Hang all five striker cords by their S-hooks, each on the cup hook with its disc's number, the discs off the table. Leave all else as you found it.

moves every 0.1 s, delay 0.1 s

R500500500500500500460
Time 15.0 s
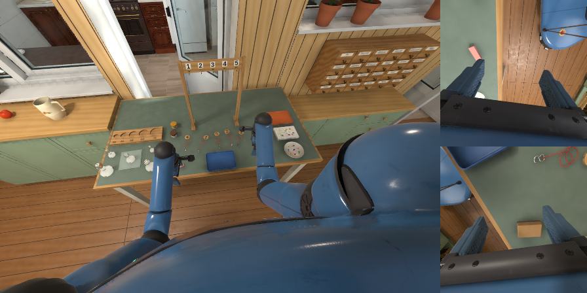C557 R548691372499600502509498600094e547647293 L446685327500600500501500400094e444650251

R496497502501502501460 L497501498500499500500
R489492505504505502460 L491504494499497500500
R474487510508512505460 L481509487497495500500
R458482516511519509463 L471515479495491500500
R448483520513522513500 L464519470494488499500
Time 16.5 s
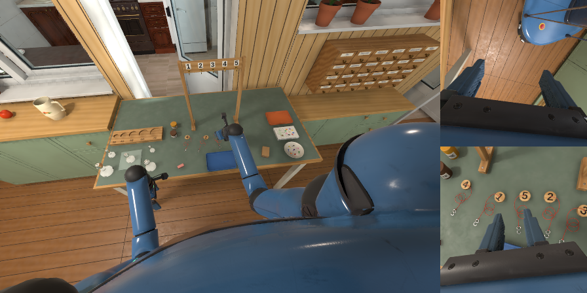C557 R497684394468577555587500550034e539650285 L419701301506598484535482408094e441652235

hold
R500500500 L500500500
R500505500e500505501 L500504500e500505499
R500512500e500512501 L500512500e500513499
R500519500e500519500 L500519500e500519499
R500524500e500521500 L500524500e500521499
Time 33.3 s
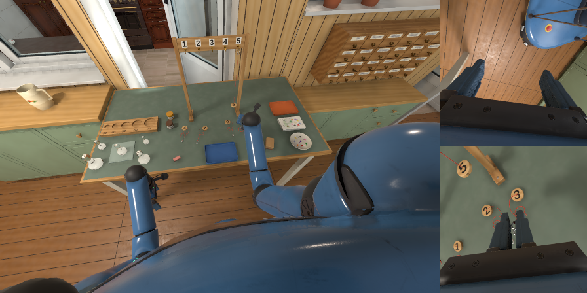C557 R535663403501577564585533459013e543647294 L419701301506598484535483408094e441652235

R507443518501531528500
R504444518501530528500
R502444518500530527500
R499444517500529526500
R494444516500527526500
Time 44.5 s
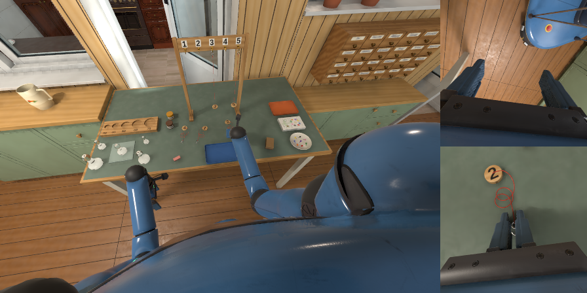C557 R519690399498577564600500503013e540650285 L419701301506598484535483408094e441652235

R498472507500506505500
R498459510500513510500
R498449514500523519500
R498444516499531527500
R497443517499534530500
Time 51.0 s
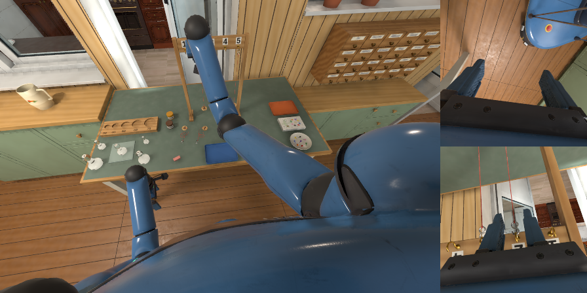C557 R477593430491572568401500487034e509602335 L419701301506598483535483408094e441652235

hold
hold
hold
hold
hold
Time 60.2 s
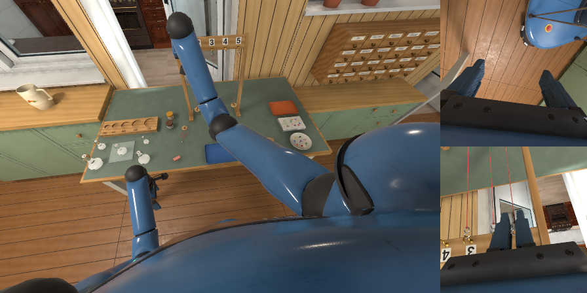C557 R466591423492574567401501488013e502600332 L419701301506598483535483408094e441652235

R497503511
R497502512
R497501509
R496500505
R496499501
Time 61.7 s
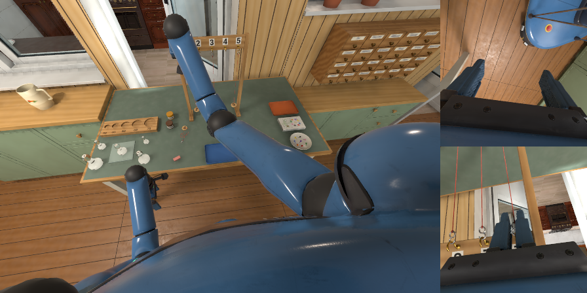C557 R462593428492574567401501488013e501596333 L419701301506598483535483408094e441652235

hold
hold
hold
hold
hold
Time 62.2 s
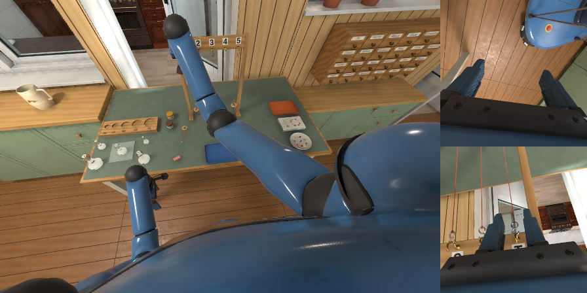C557 R462593428492574567401501488034e501596333 L419701301506598483535483408094e441652235

hold
hold
hold
hold
hold
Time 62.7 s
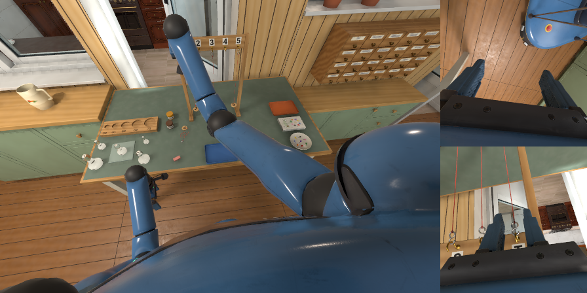C557 R462593428492574567401501488034e501596333 L419701301506598483535483408094e441652235

hold
hold
hold
hold
hold
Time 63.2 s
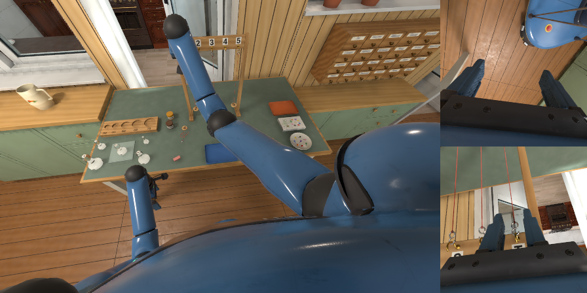C557 R462593428492574567401501488034e501596333 L419701301506598483535483408094e441652235

hold
hold
hold
R501502493
R501507483500499500500
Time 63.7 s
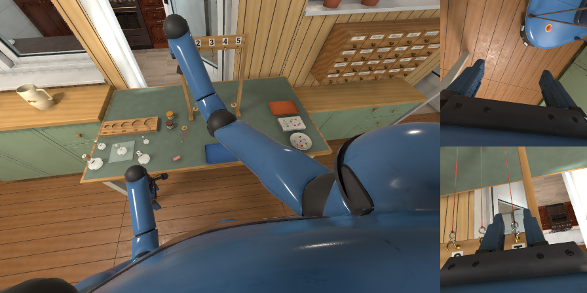C557 R462594428492574567401501488034e501596333 L419701301506598483535483408094e441652235

R499518472501496497500
R498528464501492491500
R497536463501485483500
R494541467502479476500
R493544472502476472500
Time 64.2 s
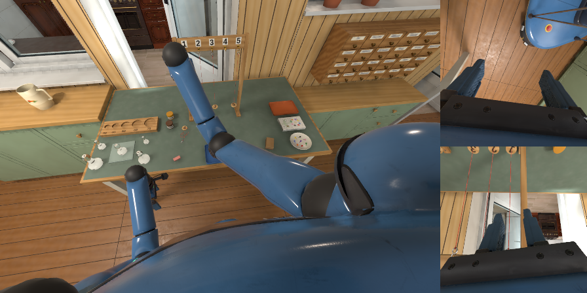C557 R461607411494574567406519470034e501612323 L419701301506598483535483408094e441652235

R493544476501475471500
R492544478500473470500
R491544480499473470500
R491545482499473470500
R490545484499472470500
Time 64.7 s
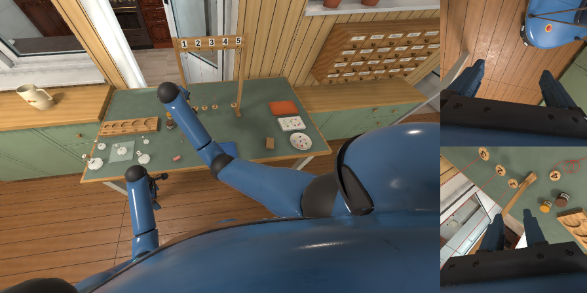C557 R455635398503575566463563432034e503628307 L419701301506598483535483408094e441652235

R489545485498471469500
R489546487497470468500
R488547488496470468500
R488546489495470468500
R488547490495469468500
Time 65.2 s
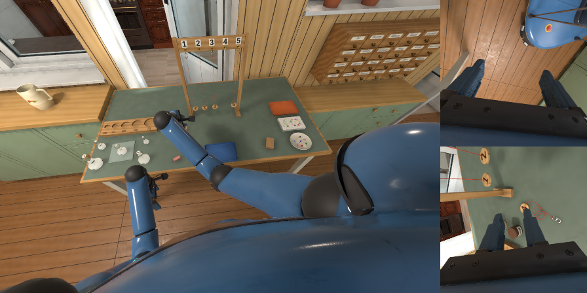C557 R450658391511575566536559428034e502631301 L419701301506598483535483408094e441652235

R488547491494468467500
R490544493493467467500
R490537496493469469500
R494527497494477476500
R496516498496485485500
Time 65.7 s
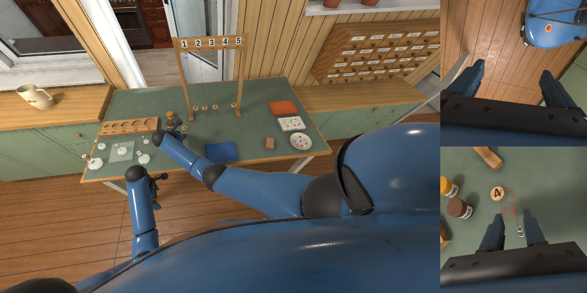C557 R444682388518574565593509464034e497628301 L419701301506598483535483408094e441652235

R498507499498493494500
hold
hold
R500507500500498500500
R500513500500496500500
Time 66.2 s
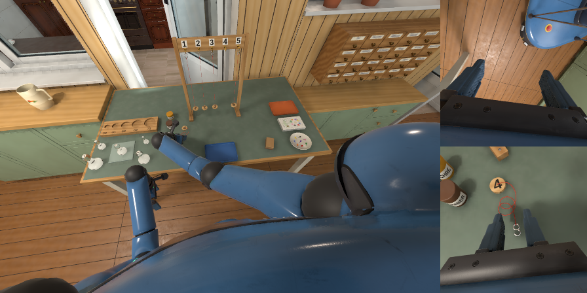C557 R443685387518574565596500473034e494626302 L419701301506598483535483408094e441652235

R500513500
R500509499
R500504500
R500502500
R500501500
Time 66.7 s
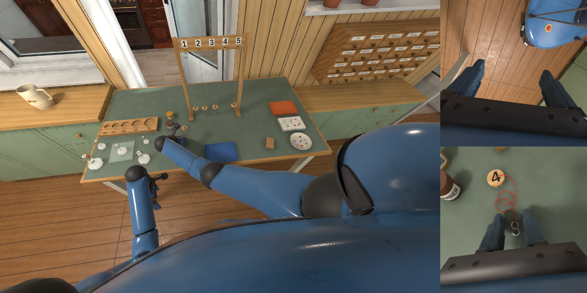C557 R443690387516574565597500476034e494625302 L419701301506598484535483408094e441652235

R500501500500500500476
hold
hold
hold
hold
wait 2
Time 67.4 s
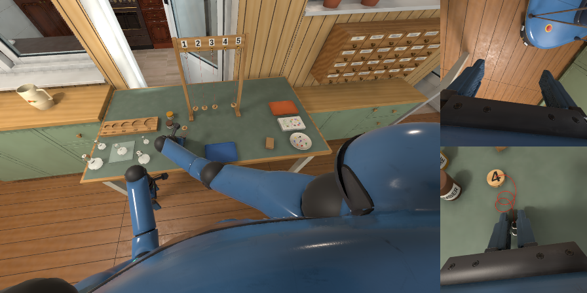C557 R443690387516574565597500476013e494626302 L419701301506598484535483408094e441652235

hold
R500501500500500500497
R500501500500500500497
R500501500500500500497
R500501500500500500506
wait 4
R500495501500501501500
R500487503501504504500
R501472506502509508500
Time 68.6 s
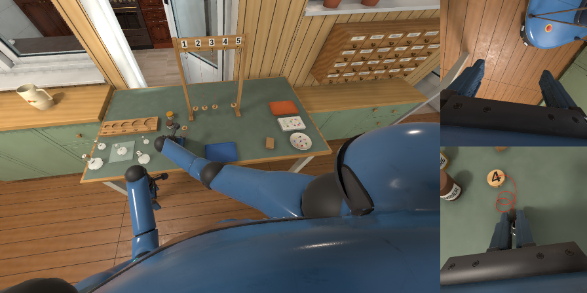C557 R443688388516574565597501474013e495626302 L419701301506598483535482408094e441652235

R502460508503514513500
R502450511504520520500
R503445514505525526500
R504443516505526527500
R505443517504526526500
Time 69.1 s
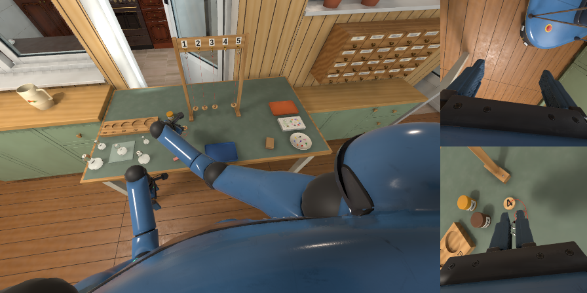C557 R444667393513574566579532448013e497627303 L419701301506598484535483408094e441652235

R506443518503526526500
R507444518503525526500
R509444518503524525500
R512444518502524525500
R516445519501524525500
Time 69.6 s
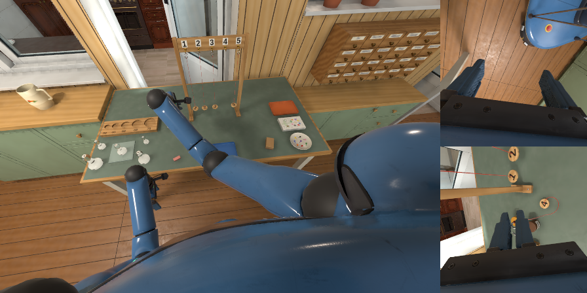C557 R448632403507575566516564425013e496618313 L419701301506598483535482408094e441652235

R520445518501525525500
R525448517501525524500
R530451516501524524500
R536458515500523525500
R541464514499523525500
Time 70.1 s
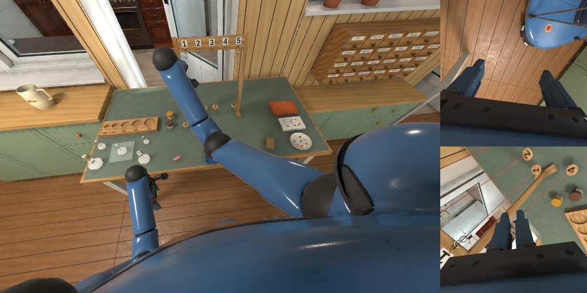C557 R462603413501576565451557434013e500608325 L419701301506598483535482408094e441652235

R546471514499523524500
R549478515499523523500
R550486517498523522500
R549492518498522522500
R545496517498519520500
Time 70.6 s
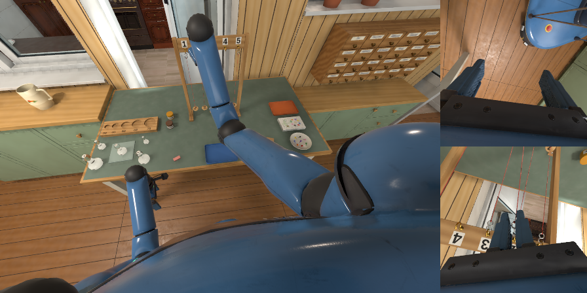C557 R488591421495576565409523466013e515606335 L419701301506598484535483408094e441652235

R538499515499515516500
R527500511499511511500
R517500507499507507500
R508499504
R502499501500501501500
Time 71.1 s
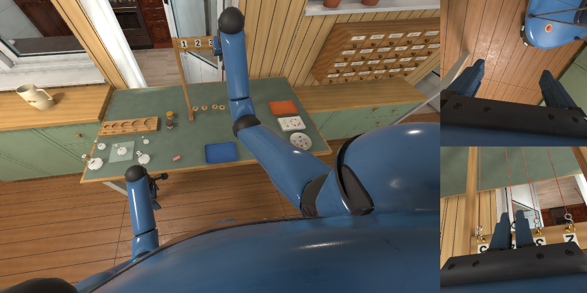C557 R504591428492576564401500487013e524606339 L419701301506598483535483408094e441652235

hold
hold
hold
hold
hold
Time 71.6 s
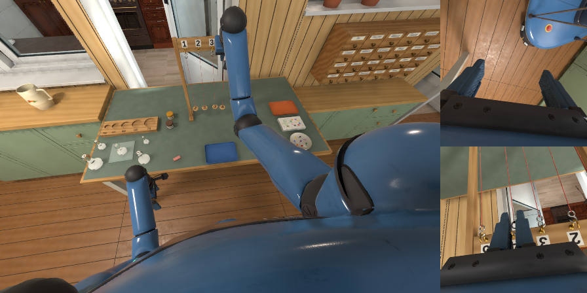C557 R504591428491576564401499488013e524606339 L419701301506598483535483408094e441652235

hold
hold
hold
hold
hold
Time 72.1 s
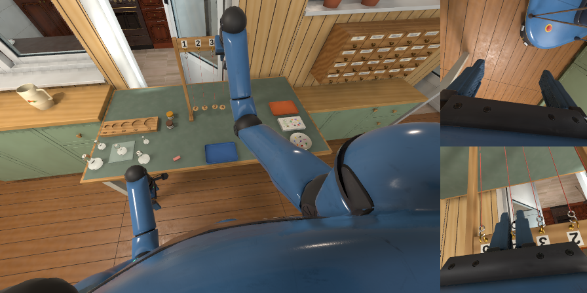C557 R504591428491576564401499487013e524606339 L419701301506598483535483408094e441652235

hold
hold
hold
hold
hold
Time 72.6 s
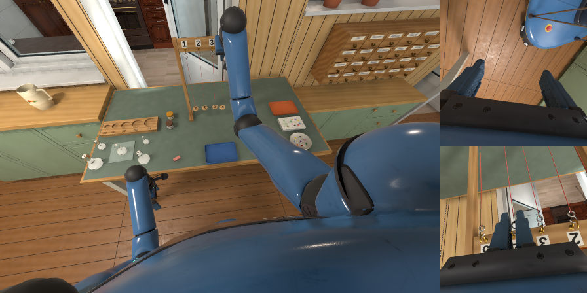C557 R504591428491576564401499487013e524606339 L419701301506598483535483408094e441652235

hold
R499502506
R499504511
R500503512
R501502510
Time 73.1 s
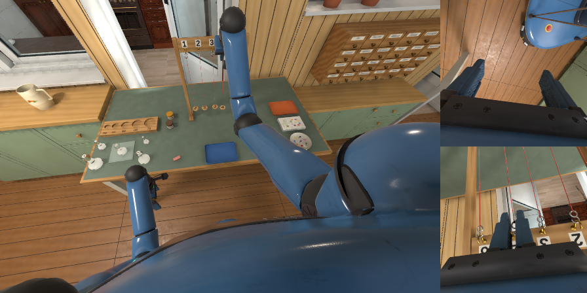C557 R504592430492576564401500487013e524605339 L419701301506598484535483408094e441652235

R503500506
R504498503
R504499501
R504500500
R503501500
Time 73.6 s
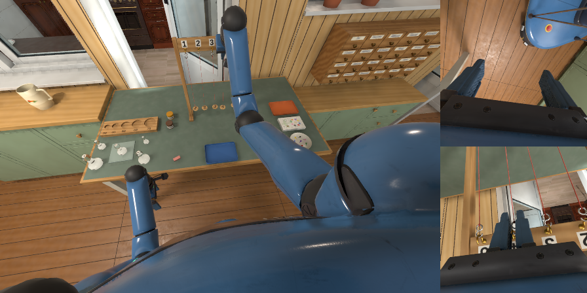C557 R505592434491576564401499487013e525603340 L419701301506598483535483408094e441652235

R503501500
R502502500
R501502500
R501502500
R501501500500500499521
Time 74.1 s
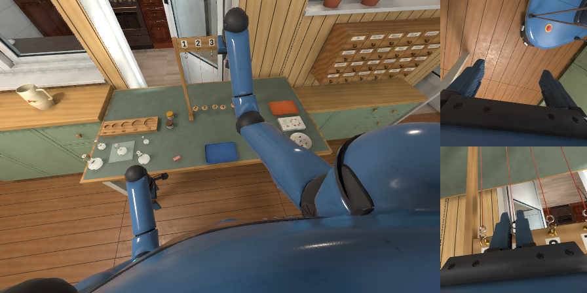C557 R507593434491576564401499487013e526604340 L419701301506598483535483408094e441652235

hold
hold
hold
R500500500
hold
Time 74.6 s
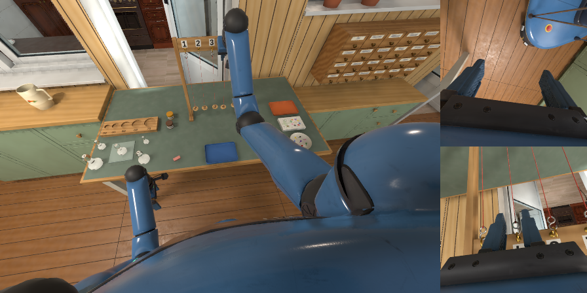C557 R507593434492576564401500487034e526604340 L419701301506598483535483408094e441652235

hold
hold
hold
hold
hold
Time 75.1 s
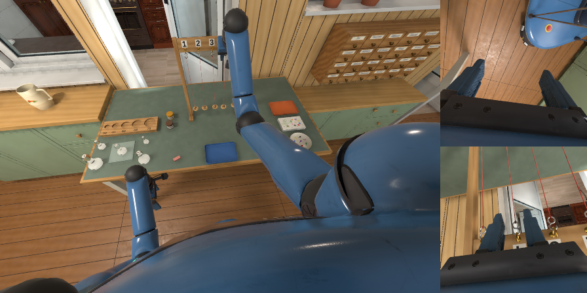C557 R507593434492576564401500487034e526604340 L419701301506598483535483408094e441652235

hold
hold
hold
hold
hold
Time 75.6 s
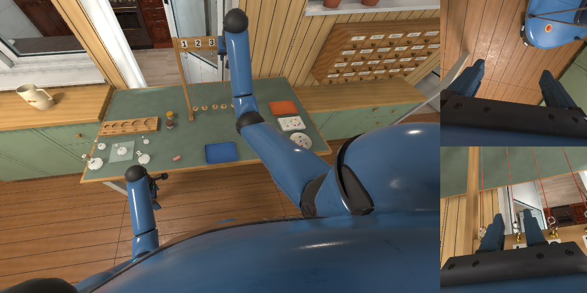C557 R507593434492576564401500487034e526604340 L419701301506598483535483408094e441652235

hold
hold
R500500498
R501502491
R503505482
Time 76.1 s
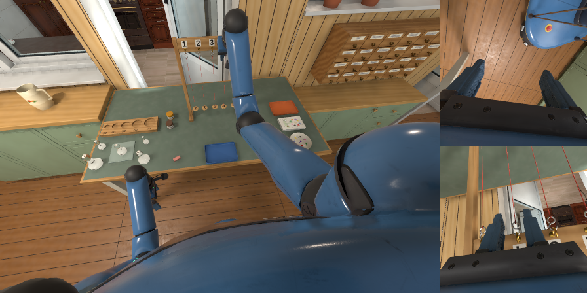C557 R507594434492576564401500487034e526604340 L419701301506598483535483408094e441652235

R507511468
R512517456500500500540
R519525455500500500540
R524531461500500500540
R525534471500500500540
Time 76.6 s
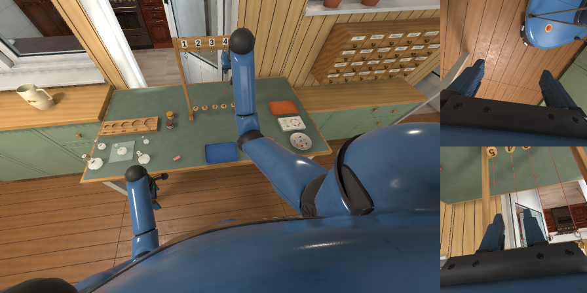C557 R512601415492576565401500487034e529620330 L419701301506598483535482408094e441652235

R524532481499500500540
R517523490499500500532
R511514495
R505507497
hold
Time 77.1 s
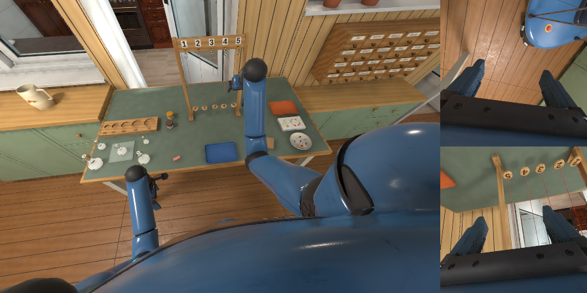C557 R522615406492576565401500487094e536633318 L419701301506598483535483408094e441652235

R500500500
hold
hold
hold
hold
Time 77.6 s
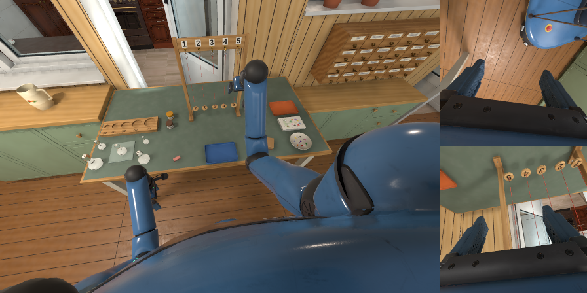C557 R523616406492576565401500487094e536633318 L419701301506598483535483408094e441652235

hold
hold
hold
hold
hold
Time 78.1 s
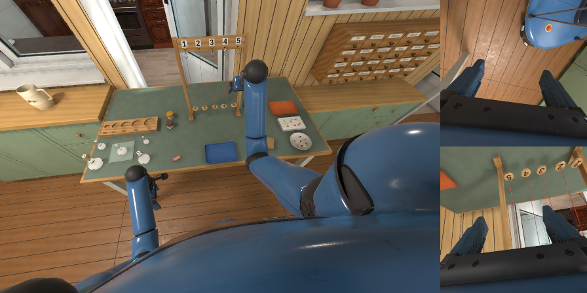C557 R523616406492576565401500487094e536633318 L419701301506598483535483408094e441652235

done
